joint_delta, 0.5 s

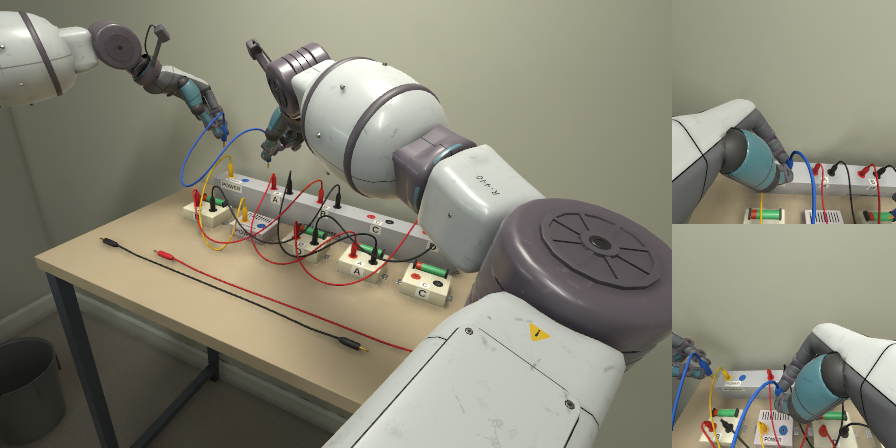R joints 137 27 -87 85 74 -58 89, 921 87 226, 7 60 -80, 98 -19 -6, 0, tips 19 45 153, 24 70 155, 9 56 79. L joints 138 50 -90 76 96 -52 55, 970 264 224, 11 -61 -79, -97 -24 5, 0, tips 20 -50 153, 24 -75 155, 9 -56 79. Torso joints 286. Base. Camera 260 -314 483, 82 30 -48, 40 -91 11

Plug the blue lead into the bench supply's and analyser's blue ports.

R482444444486384465703500t502511497i502489497m500500500 L505450420512256533870500t504480492i503519493m500500500 B500500500
